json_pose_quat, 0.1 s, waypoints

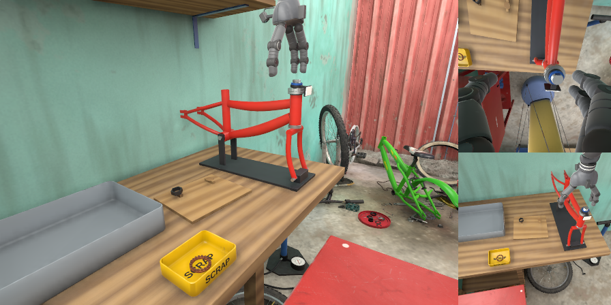R 709 -132 1158, -1 -1 -100, -32 -95 1, 133, tips 0 -79 177, 15 77 178, -15 77 179. Base. Camera 587 672 1169, 35 -88 -32, -94 -35 -4
{"arm": {"position": [0.709, -0.132, 1.158], "rotation": [0.003, 0.986, -0.164, -0.003], "gripper": 0.133, "thumb": [0.000, -0.079, 0.177], "index": [0.015, 0.077, 0.178], "middle": [-0.015, 0.077, 0.179]}, "base": [0.000, 0.000, 0.000]}

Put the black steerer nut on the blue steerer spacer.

{"arm": {"position": [0.771, -0.034, 1.130], "rotation": [0.002, 0.986, -0.165, -0.001], "gripper": 0.106, "thumb": [0.000, -0.068, 0.177], "index": [0.015, 0.058, 0.178], "middle": [-0.015, 0.058, 0.178]}}
